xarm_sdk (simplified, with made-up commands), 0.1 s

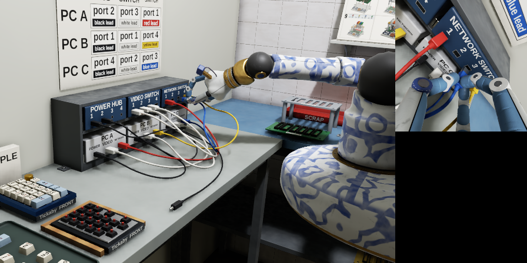R 619 -146 123, 86 4 -50, 25 -90 36, 6, tips 0 -12 146, 6 3 140, -9 11 146. Base. Camera -35 862 383, 50 -82 -29, -84 -54 6
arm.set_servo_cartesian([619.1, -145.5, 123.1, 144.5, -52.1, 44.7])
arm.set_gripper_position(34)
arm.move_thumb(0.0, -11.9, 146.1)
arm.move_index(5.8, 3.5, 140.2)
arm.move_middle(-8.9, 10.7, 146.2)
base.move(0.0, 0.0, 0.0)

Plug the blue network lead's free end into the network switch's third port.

arm.set_servo_cartesian([620.8, -146.3, 122.8, 143.9, -52.8, 45.1])
arm.set_gripper_position(0)
arm.move_thumb(0.0, 3.1, 138.1)
arm.move_index(2.2, 1.0, 137.9)
arm.move_middle(8.0, -4.3, 134.2)
